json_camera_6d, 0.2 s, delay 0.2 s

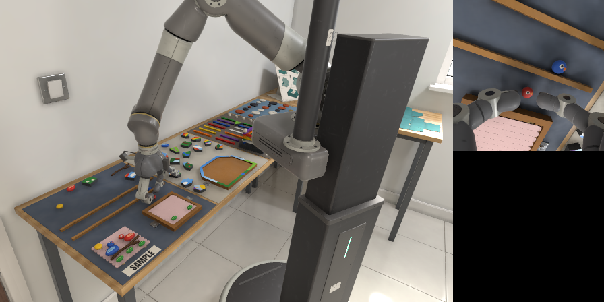R -249 150 1001, -3 86 50, 27 -48 84, 20, tips 0 -23 158, 30 123 158, 0 21 161, -30 125 157. Base. Camera 1414, 4 -89 -45
{"arm": {"position": [-0.249, 0.150, 1.001], "rotation": [-0.963, -0.161, 0.214, 0.266, -0.476, 0.838], "gripper": 0.020, "thumb": [0.000, -0.023, 0.158], "index": [0.030, 0.123, 0.158], "middle": [0.000, 0.021, 0.161], "ring": [-0.030, 0.125, 0.157]}, "base": [0.000, 0.000, 0.000]}

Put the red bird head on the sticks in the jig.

{"arm": {"position": [-0.250, 0.156, 1.005], "rotation": [-0.963, -0.164, 0.213, 0.266, -0.476, 0.838], "gripper": 0.020, "thumb": [0.000, -0.023, 0.158], "index": [0.030, 0.124, 0.157], "middle": [0.000, 0.021, 0.161], "ring": [-0.030, 0.125, 0.157]}, "base": [0.000, 0.000, 0.000]}
